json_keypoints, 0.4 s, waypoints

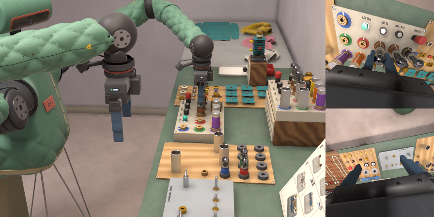R 508 -539 347, 0 0 -100, 0 100 0, 110. L 691 151 108, -1 0 -100, 7 100 0, 27. Base. Camera 676 -1408 793, -8 90 -42, 100 7 -3
{"right": {"points": [508.0, -539.4, 466.8, 507.7, -604.2, 346.7, 507.7, -474.2, 346.9]}, "left": {"points": [691.4, 150.8, 228.1, 692.4, 174.8, 108.2, 689.1, 127.4, 108.0]}, "base": [0.0, 0.0, 0.000]}

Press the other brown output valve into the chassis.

{"right": {"points": [507.8, -539.6, 466.8, 507.5, -604.4, 346.6, 507.6, -474.4, 346.9]}, "left": {"points": [691.2, 151.3, 223.9, 691.2, 161.8, 103.9, 689.8, 141.4, 103.9]}}
